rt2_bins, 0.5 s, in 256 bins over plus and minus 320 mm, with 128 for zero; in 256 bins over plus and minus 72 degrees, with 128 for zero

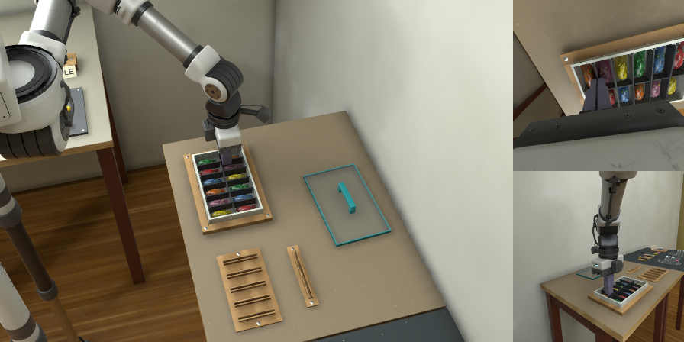R 598 100 32, 0 0 -100, -13 -99 0, 1. Base. Camera 303 -786 1071, 25 60 -76, 93 -38 0

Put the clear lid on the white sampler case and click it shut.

0 128 128 133 128 128 128 223 128 128 128
